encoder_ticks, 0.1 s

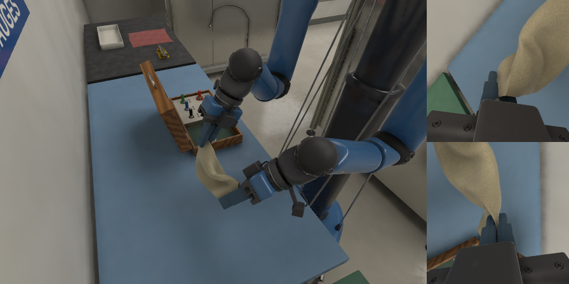R joints -30 13 118 -17 -107 -61, 516 -35 240, 47 -5 -88, 87 -12 47, 6. L joints -2 -4 121 19 -71 -66, 542 130 199, 68 -34 -65, -72 -46 -52, 6. Torso joints 754. Base. Camera 716 393 691, -34 -64 -69, -88 48 -1
1705,2201,3392,1853,827,1358,6,2025,2001,3427,2267,1236,1301,6,754,0,0,2048

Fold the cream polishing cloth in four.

1695,2187,3407,1849,823,1362,3,2008,2021,3456,2216,1137,1260,3,754,0,0,2048
